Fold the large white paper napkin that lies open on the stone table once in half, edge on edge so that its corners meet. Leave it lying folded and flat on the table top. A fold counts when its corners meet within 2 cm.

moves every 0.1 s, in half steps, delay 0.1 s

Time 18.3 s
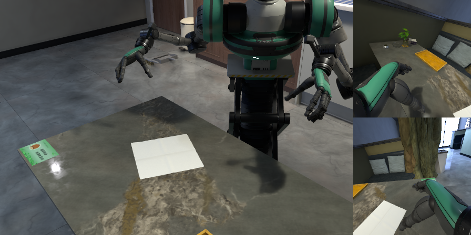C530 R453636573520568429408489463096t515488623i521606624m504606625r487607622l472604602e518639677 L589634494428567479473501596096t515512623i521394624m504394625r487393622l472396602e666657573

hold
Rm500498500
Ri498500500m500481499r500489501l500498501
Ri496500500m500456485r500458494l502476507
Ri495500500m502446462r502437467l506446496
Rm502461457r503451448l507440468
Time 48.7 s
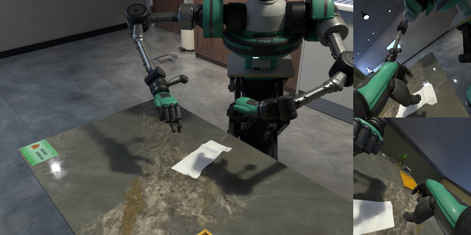C530 R492658508515587452526450417036t515512624i515582625m506543574r490540566l479539560e456594624 L545659518463587534564550441036t514488624i515419626m506457574r490460566l478461559e640623536

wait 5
Re499492496
Re500488494
R499500502e501482492
Re498476489
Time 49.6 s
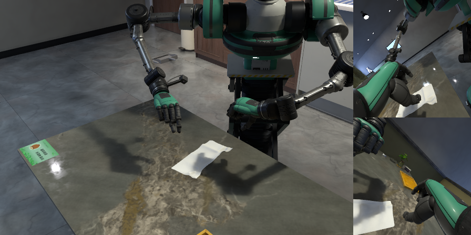C530 R491659508515587452526450417036t515512624i515582625m506543574r490540566l479539560e456594624 L545659518463587534564550441036t514488624i515419626m506457574r490460566l478461559e640623536

Re499468483
R502500501e501462477
R502498501501500498500e503464480
Re505460479
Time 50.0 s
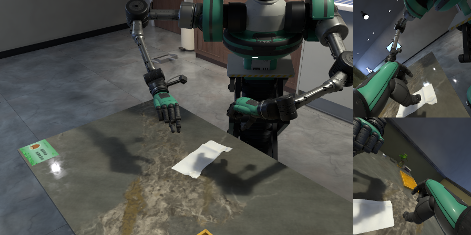C530 R491659508515587452526450417036t515512624i515582625m506543574r490540566l479539560e456589621 L545659518463587534564550441036t514488624i515419626m506457574r490460566l478461559e640623536

R500500500t500501500e508448469 Lt501498500
R504504495t500506500i500494500e507466467 L494502500t501493500i500506500
R508508488500498500500t500512500i500488500e500498481 L482510502498502499500t500488500i500512500
R513518479502496501500t501503500i500495500e495528484 L466526505496502494500t500488500i500512500
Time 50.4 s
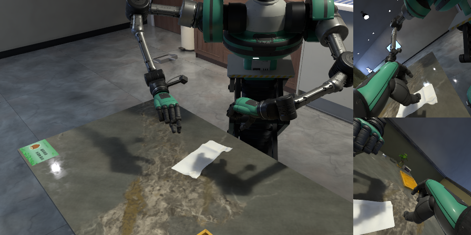C530 R492659507515587453526450417030t515515624i515578626m506543574r490540566l479539560e457580615 L544659518463587534564550441030t515484625i515422626m506457574r490460566l478461559e640623536

R515526467504494501500t501505499i501495499m500500498r500501499l500500499e498524463 L449536506491500490500t500490500i500513500
R518534460505492504500t500501500i500497500m499500500r500501500l500501500e508500433 L442544503487498487500t500491500i500506500
R526538454505490504500t500503500i500496500m500500501r500500501l500500501e518488411 L442550502486500487500t500496500i500506500
R533544452508488503500t500503500m500500501r500500501l500500501e527490401 L448558499484500484500
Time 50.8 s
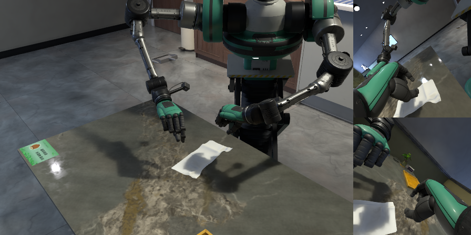C530 R496665500516588456531453417021t515521624i516571625m506543574r490541566l479539559e458583606 L534668519470591528567541438010t515471625i515435626m506457574r490460566l478461559e630623536

R533546452508486503500t500503499i500497499m500500499r500500499l500500499e534494400 L452558498481500481500t500497499i501507499m500500499r500500499
R527552457509486505500t500506499i500494499m500500497r500500497l500500497 L465560497478500478500t500498500i500501500m500499500r499500500
R524546460509484505500t499500500i500499500m500501500r500499500l501500500 L477550494476500477500i500499500r500500501
R518544472509484505500t500503500i500497500m500500499r500500499l501500500 L489544494475500479500m500500501r500500501
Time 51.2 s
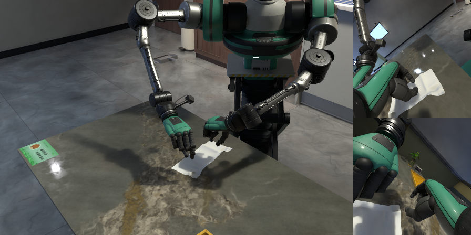C530 R503675490518591463541459418014t515526623i516567625m506543572r490540564l478539558e465582586 L525681518484598516571522434006t515469624i516440626m506456574r490460566l478461559e613621540

R513536479509486505500t500497501i500502501m500500502r500500502l500500501 L496532492479500480500
R509532486507490504500t500499501i499502501l500500501 L503524492484498484500
R505530491504494501500 L504520493489500490500
R501528496502496501500 L504518495493500496500
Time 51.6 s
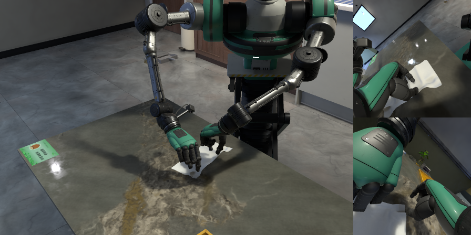C530 R506683486519594470549465420016t515524624i515568626m506543574r490540566l479539559e474583572 L525687516497600504573505432006t515469625i516438626m506456575r490460566l478461559e607620542

R501524498 L503516497
R503520499 L503512497
R500514500 L503506499
R500506500 L500502500
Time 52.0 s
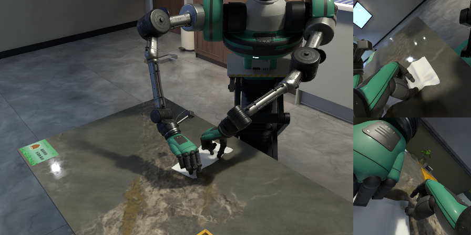C530 R506689486519594471551466421017t515524625i515569626m506543574r490540566l479539560e476587569 L526691515499600501573501432006t515469625i516438626m506456575r490460566l478461559e605620543

hold
hold
Rt500499500 Li500499500
hold
R500492500e503490499 L500494500
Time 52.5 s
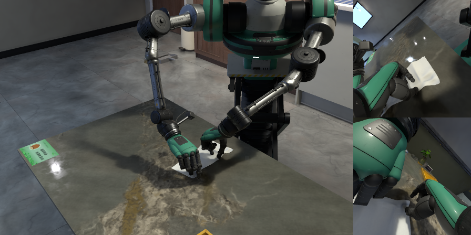C530 R506689486519594471551465421016t515525625i515569626m506543574r490540566l479539560e476587569 L526691515499600501573501432006t515469625i516438626m506456575r490460566l478461559e605620544

R500480500 L502482501t499501500i499498500
R499462502498502499500t500498500i500501500 L503462499505500504500t499502500i499498500
R499444504494506498500t500500499i500500499 L505444498509500510500t500501500i500499500e528480480
R494438511489512494500t500496500i500504500 L510438501516500516500t500506500i500494500
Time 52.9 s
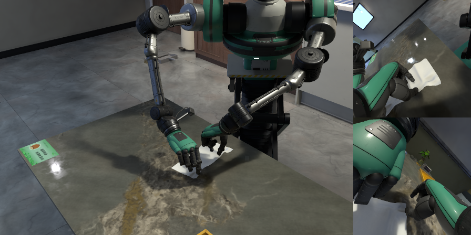C530 R506685486519594471550465421018t515524625i515570626m506543574r490540566l479539560e475584570 L526687515498600502573503432008t515470625i515437626m506456575r490460566l478461559e608620542

R490440516485516493500t500499500i500501500 L515440499522500522500t501501500i500499500
R483448524485516493500t500494500i500506500e450506574 L520448496525500525500t500505500i499495500
R478452526484516492500t500499500i500501500e457506576 L525454494527500526500t500501500i500499500
R469454536484518492500t500495500i500506500 L535454495526500528500t500506500i500494500e547518491
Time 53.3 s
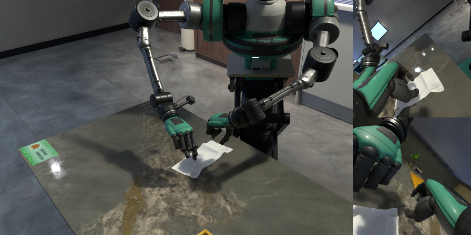C530 R503671489519589459539455420024t515520624i515574626m506543574r490540566l479539560e466582584 L529674515481597517571526434014t515474625i515433626m506456575r490460566l478461559e616619538

R459456547485518493500t500499500i500501500 L544456496525500527500t500501500i500499500
R454458554487514494500t500494500i500506500 L550460496522500522500t500505500i500495500
R453456556489510494500t500494500i500506500 L550460496518500517500t500509500i500491500
R476472547494502494500e487576612 L543474498510500508500t500511500i500489500
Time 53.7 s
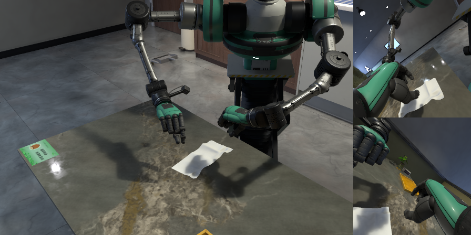C530 R494662499518583448527445421030t515516624i515578626m506543574r490540566l479539560e457587606 L538664514464587532564549441021t515478625i515428626m506456575r490460566l478461559e627622536

R483484530497500497500e499572578 L528484499505502504500
R476492519500502500500 L520490498
R473492518499504502500 L518492498504500501500
R478494520 L517492499
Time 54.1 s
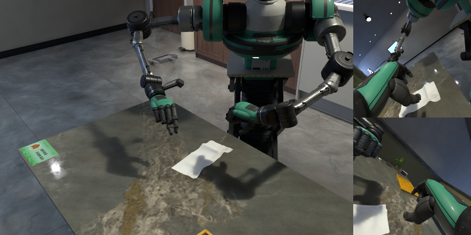C530 R488658505518582445524442422036t515512624i515582626m506543574r490540566l479539560e456601625 L544660514461585535562552442035t515487625i515419626m506456575r490460566l478461559e634623536

R483490518 L515492501
R490494509 L508494501
R497496503
hold
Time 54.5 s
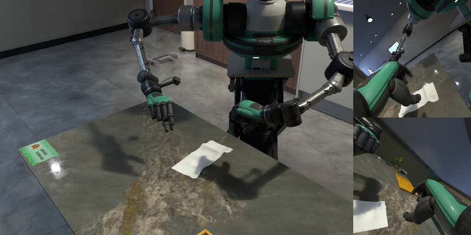C530 R486657508518582445524442422036t515512624i515582626m506543574r490540566l479539560e457600630 L546659514461585536562553443035t515488625i515419626m506456575r490460566l478461559e637623536

R500500500
hold
hold
hold
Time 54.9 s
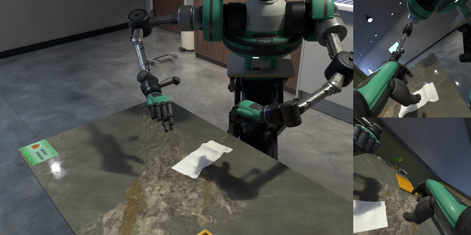C530 R486657508518582445524442422036t515512624i515582626m506543574r490540566l479539560e457601630 L546659514461585536562553443035t515488625i515419626m506456575r490460566l478461559e637623536

hold
hold
hold
hold
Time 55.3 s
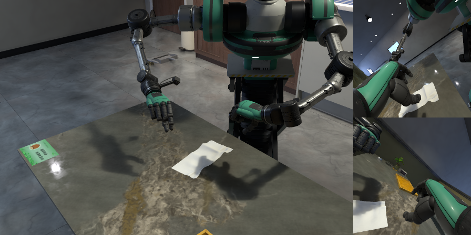C530 R486657508518582445524442422036t515512624i515582626m506543574r490540566l479539560e457601630 L546659514461585536562553443035t515488625i515419626m506456575r490460566l478461559e637623536

done
